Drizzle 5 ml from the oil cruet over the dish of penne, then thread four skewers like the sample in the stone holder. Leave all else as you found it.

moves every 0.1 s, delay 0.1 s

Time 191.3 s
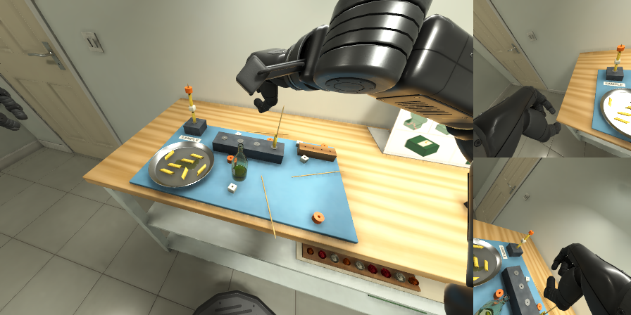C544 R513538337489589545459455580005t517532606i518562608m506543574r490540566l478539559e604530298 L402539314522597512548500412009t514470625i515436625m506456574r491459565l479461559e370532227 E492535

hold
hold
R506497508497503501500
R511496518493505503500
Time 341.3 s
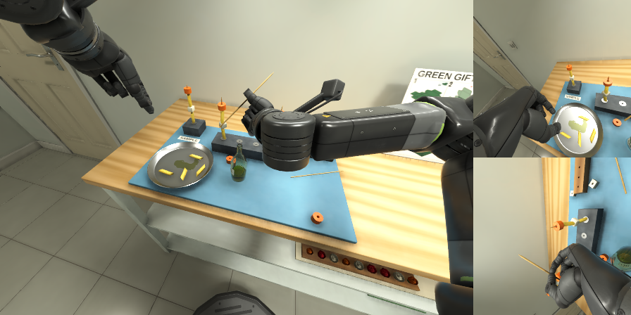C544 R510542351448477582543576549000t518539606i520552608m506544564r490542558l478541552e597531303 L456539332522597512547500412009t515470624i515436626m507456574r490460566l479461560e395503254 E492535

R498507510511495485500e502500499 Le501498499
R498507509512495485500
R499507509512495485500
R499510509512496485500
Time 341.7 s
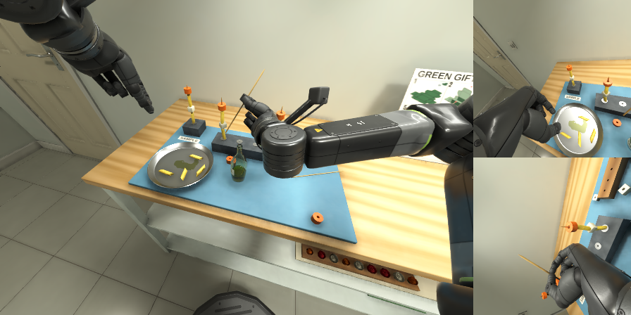C544 R509545355437476574553556564000t518539606i520552608m506544564r490542558l478541552e598531302 L456539332522597512547500412009t515470624i515436626m507456574r490460566l479461560e396503254 E492535

R498509509512496485500
R498509509511496485500
R498508510511496485500
R498508509512496485500
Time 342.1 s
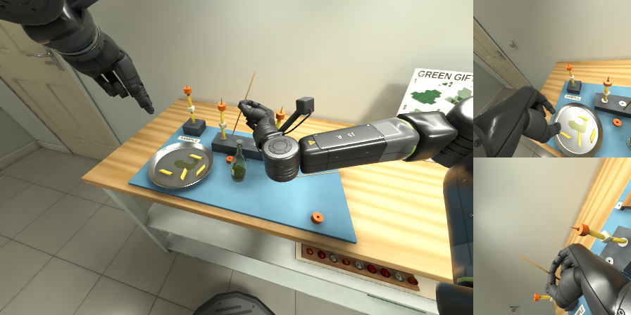C544 R508549359428479566559532574000t518539606i520552608m506544564r490542558l478541552e599533302 L456539332522597512547500412009t515470624i515436626m507456574r490460566l479461560e396503254 E492535

R498509509512496485500
R498509509511496485500
R498509508510496486500
R499513505507497491500
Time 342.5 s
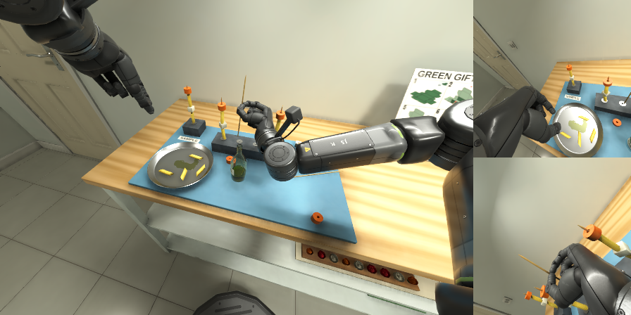C544 R506553363420485558558506581000t518539606i520552608m506544564r490542558l478541552e599535303 L456539332522597512547500412009t515470624i515436626m507456574r490460566l479461560e396503254 E492535

R500516503504499495500
R500511501502500498500
hold
hold
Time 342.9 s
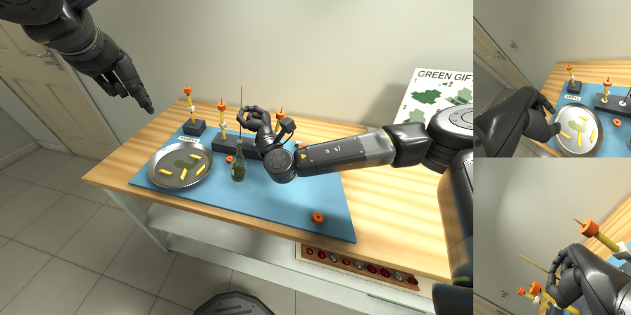C544 R506559365418488556557497582000t518539606i520552608m506544564r490542558l478541552e599538303 L456539332522597512547500412009t515470624i515436626m507456574r490460566l479461560e396503254 E492535

hold
hold
hold
hold
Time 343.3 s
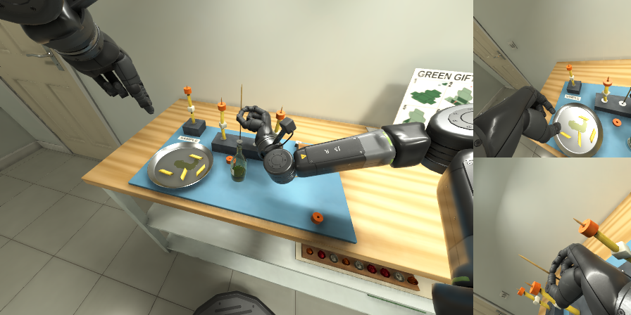C544 R506559365418488556557497582000t518539606i520552608m506544564r490542558l478541552e599538304 L456539332522597512547500412009t515470624i515436626m507456574r490460566l479461560e396503254 E492535

R500498499
hold
hold
hold
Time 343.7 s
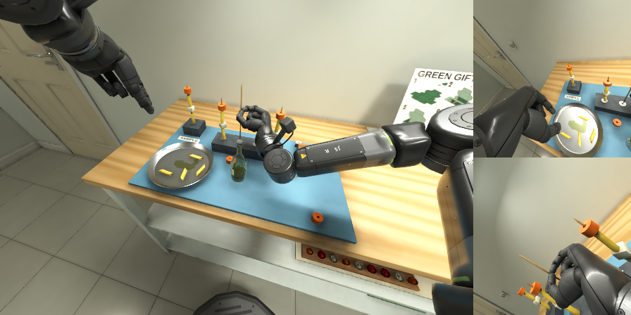C544 R506559365418488556557497582000t518539606i520552608m506544564r490542558l478541552e599538304 L456539332522597512547500412009t515470624i515436626m507456574r490460566l479461560e396503254 E492535

R500501499
R500504499501500501500
R500504499
R500503499
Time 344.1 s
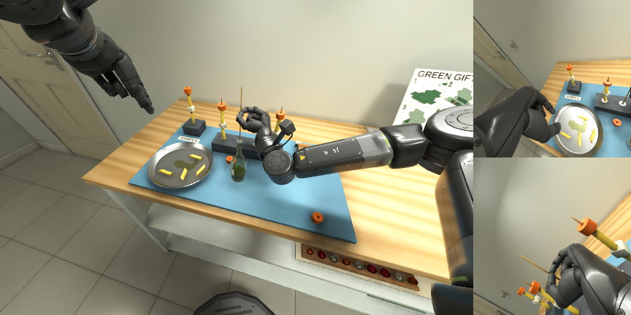C544 R506560365418487556557497582000t518539606i520552608m506544564r490542558l478541552e598538304 L456539332522597512547500412009t515470624i515436626m507456574r490460566l479461560e396503254 E492535

R501503499
R501505499
R500507499
R500509499
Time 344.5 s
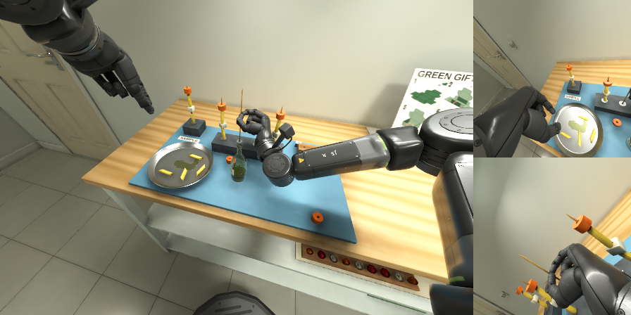C544 R506562365418487556557497582000t518539606i520552608m506544564r490542558l478541552e598540304 L456539332522597512547500412009t515470624i515436626m507456574r490460566l479461560e396503254 E492535

R500511499e496504503
R500511499
R500507498
hold
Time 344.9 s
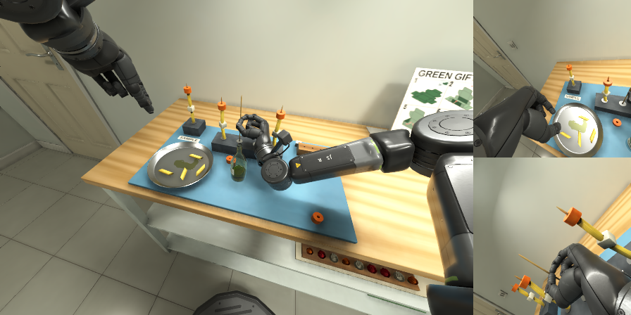C544 R506567364418487556557497582000t518539606i520552608m506544564r490542558l478541552e597542305 L456538332522597512547500412009t515470624i515436626m507456574r490460566l479461560e396502254 E492535

hold
hold
hold
hold
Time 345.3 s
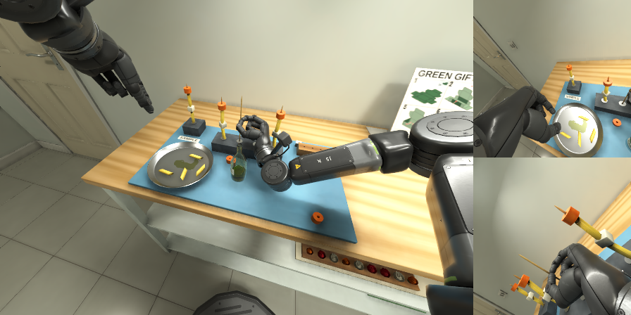C544 R506567364418487556557497582000t518539606i520552608m506544564r490542558l478541552e597542305 L456538332522597512547500412009t515470624i515436626m507456574r490460566l479461560e396502254 E492535

hold
hold
hold
hold
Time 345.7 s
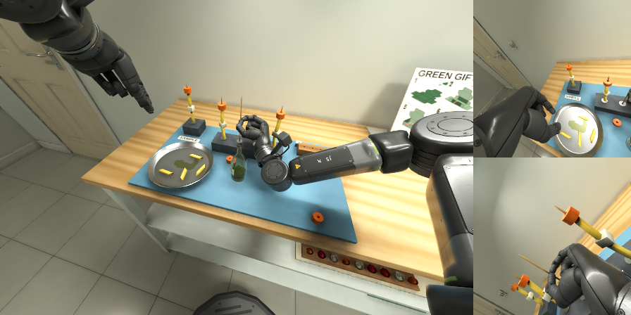C544 R506567364418487556557497582000t518539606i520552608m506544564r490542558l478541552e597542305 L456538332522597512547500412009t515470624i515436626m507456574r490460566l479461560e396502254 E492535

hold
hold
hold
hold
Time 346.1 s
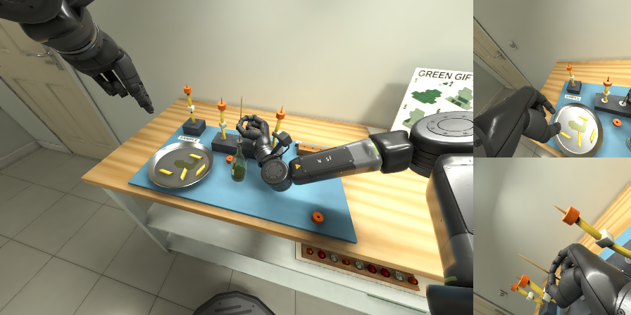C544 R506567364418487556557497582000t518539606i520552608m506544564r490542558l478541552e597542305 L456538332522597512547500412009t515470624i515436626m507456574r490460566l479461560e396503254 E492535

hold
R501499499t500503499
Rt500501499i500499499
R502499498t500499500i500501500
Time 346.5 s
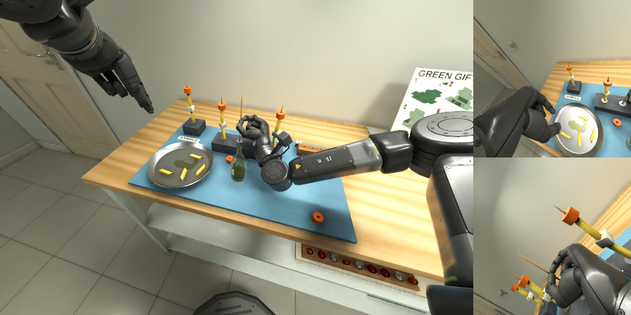C544 R506567364418487556557497582000t518539606i520552608m506544564r490542558l478541552e597542305 L456538332522597512547500412009t515470624i515436626m507456574r490460566l479461560e396503254 E492535

R503499497
R506500495t500498500i500502500
R510499491t500495500i499507500m500499502r500500502l500500502
R513495484499503500500t500494501i499509500m500499506r500498503
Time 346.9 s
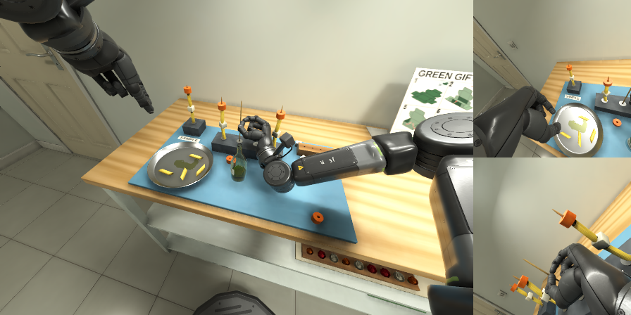C544 R508567363418487556557497582000t518537606i520554608m506544564r490542558l478541552e598542305 L456538332522597512547500412009t515470624i515436626m507456574r490460566l479461560e396502254 E492535

R511487478498506501500t500496500i499507500m500500506r500499506l500499505
R497473477498512502500i499503500m500500506
R485462478497516503500m500500504r500500504l500500503
R487456479496516502500m500500503l500500502
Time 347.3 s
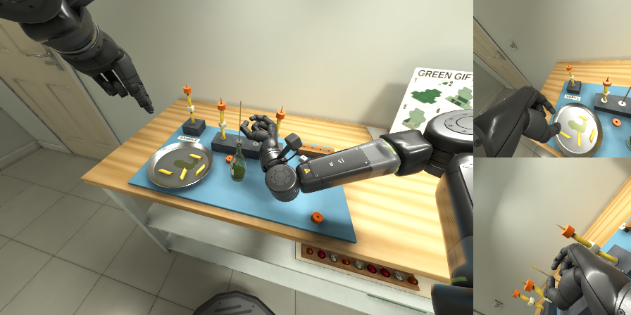C544 R510560355426487566566501575005t518532606i518562608m506544571r490540563l478540557e599540304 L456538332522597512547500412009t515470624i515436626m507456574r490460566l479461560e395503254 E492535

R502456480497512502500m500500502r500500502
R527466487500504501500l501499502
R548482494502495500500
R559492499503490499500
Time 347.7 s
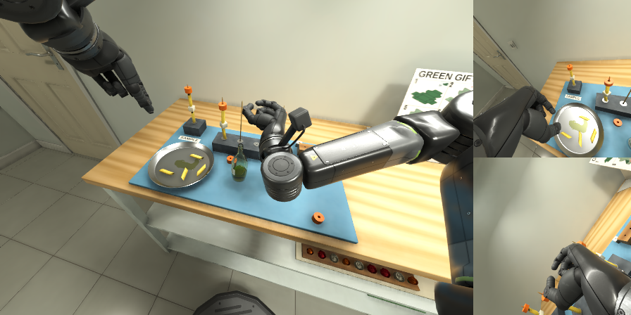C544 R516545349435488575575504566005t518532606i518562608m506543574r490540566l479539559e598532303 L456539332523597512547500412009t515470624i515436626m507456574r490460566l479461560e396502254 E492535

R560495500503488498500
R556496500503488498500
R551497500502489498500
R541498500502491498500
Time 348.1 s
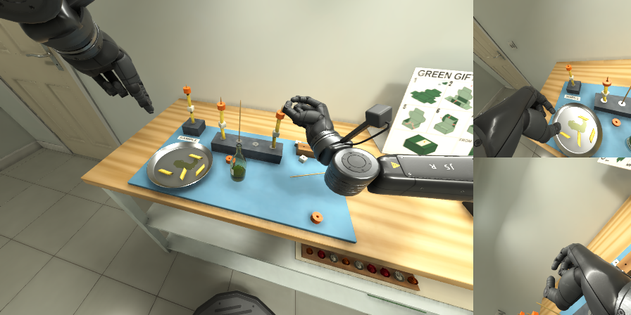C544 R539543350423487562563499578005t518532606i518562608m506543574r490540566l479539560e627539278 L456538332522597512547500412009t515470624i515436626m507456574r490460566l479461560e395503254 E492535

R529498500502493499500
R514499499
R504499499
hold
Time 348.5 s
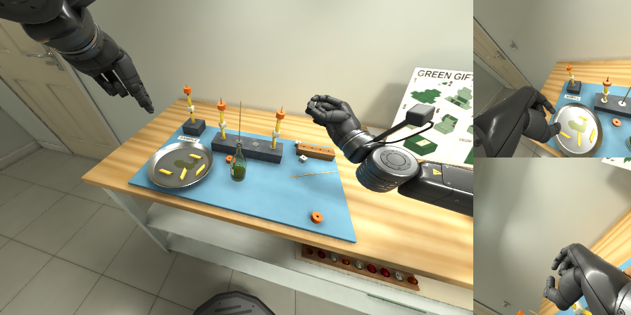C544 R549543350418486556557497582005t518532606i518562608m506543574r490540566l479539560e636548260 L456538332522597512547500412009t515470624i515436626m507456574r490460566l479461560e395503254 E492535

hold
hold
hold
hold
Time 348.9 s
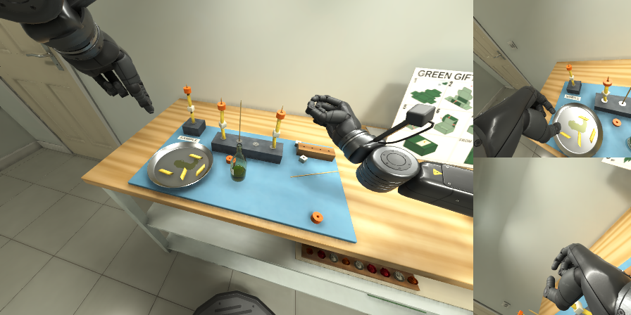C544 R549543350418486556557497582005t518532606i518562608m506543574r490540566l479539560e637548260 L456538332522597512547500412009t515470624i515436626m507456574r490460566l479461560e395503254 E492535

hold
R498499499
hold
hold
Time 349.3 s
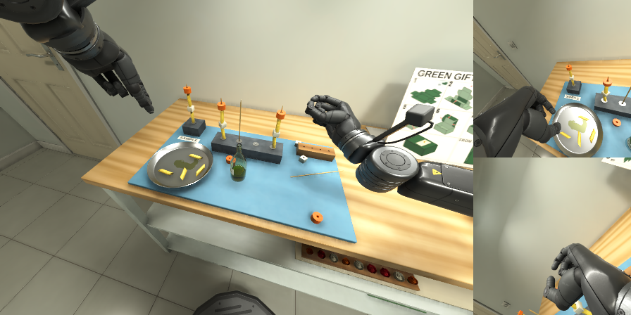C544 R549543350418486556557497582005t518532606i518562608m506543574r490540566l479539560e637548260 L456538332522597512547500412009t515470624i515436626m507456574r490460566l479461560e395503254 E492535

hold
hold
R501497499
R502496501499501502500
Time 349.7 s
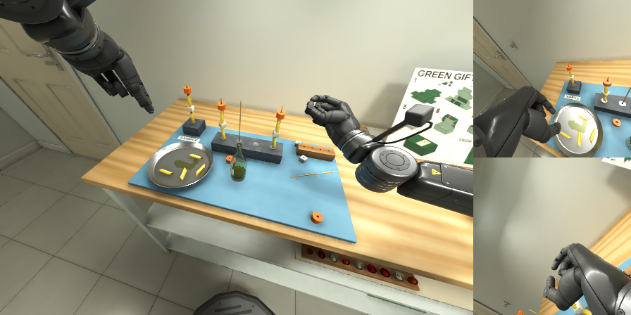C544 R549543350418486556557497582005t518532606i518562608m506543574r490540566l479539560e637548260 L456538332522597512547500412009t515470624i515436626m507456574r490460566l479461560e395503254 E492535

R503494502498501504500
R504492504498502505500
R506489506497503506500
R507487507496503507500
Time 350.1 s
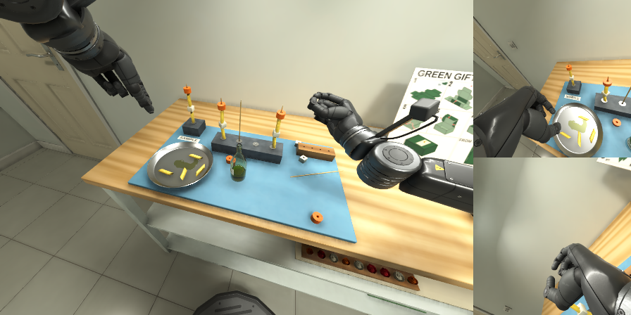C544 R551541352420483558558503581005t518532606i518562608m506543574r490540566l479539560e636548260 L456538332522597512547500412009t515470624i515436626m507456574r490460566l479461560e395503254 E492535

R509485507496503509500
R510483507496503511500
R511482508495504513500
R512480509494504514500
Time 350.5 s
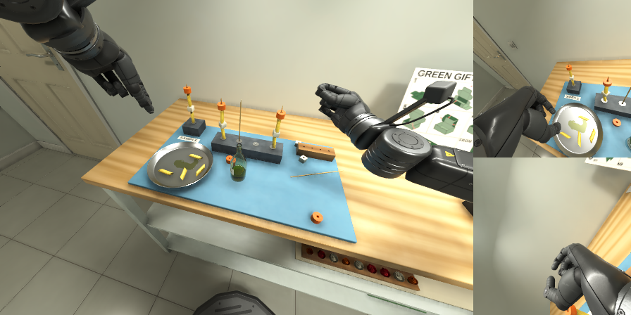C544 R555535355426476563561517578005t518532606i518562608m506543574r490540566l479539560e636546261 L456538332522597512547500412009t515470624i515436626m507456574r490460566l479461560e395503254 E492535

R512478508493504516500
R513477507493504517500
R512476506492504519500
R512475505492503520500
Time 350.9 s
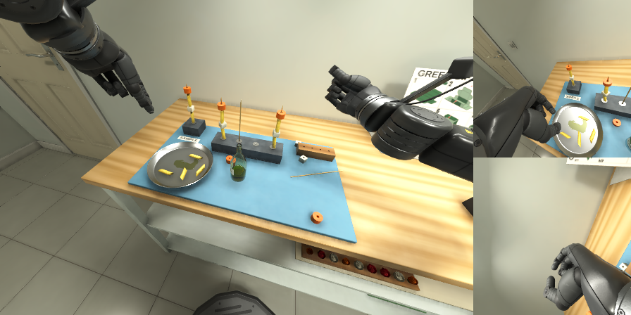C544 R561526360436467570558538571005t518532606i518562608m506543574r490540566l479539560e636544262 L456538332522597512547500412009t515470624i515436626m507456574r490460566l479461560e395503254 E492535

R510474503491502521500
R509474500490502523500
R507473497490501524500
R505472495489500525500
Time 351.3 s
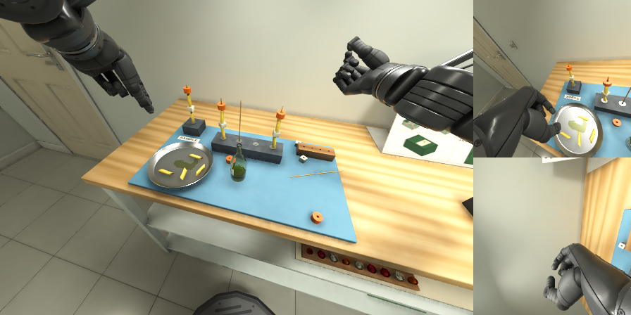C544 R566515361451459577544565562005t518532606i518562608m506543574r490540566l479539560e635540263 L456538332522597512547500412009t515470624i515436626m507456574r490460566l479461560e395503254 E492535

R505473493488500531500
R509479492487503538500
R512488494487507541500
R514496495488509540500
